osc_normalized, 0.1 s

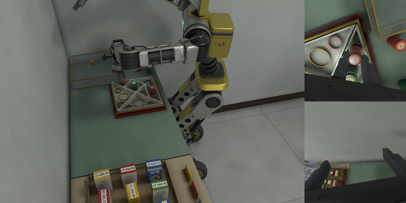R 570 139 1270, 51 70 -50, 52 -71 -47, 110. L 431 73 832, 0 0 -100, -26 -96 0, 25. Base. Camera 175 1198 1720, 6 -73 -68, -100 -7 0

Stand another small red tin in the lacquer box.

[0.000, 0.000, 0.000, 0.000, 0.000, 0.000, -1.00, -0.002, -0.001, 0.000, 0.000, 0.000, 0.000, 0.72, 0.000, 0.000, 0.000]
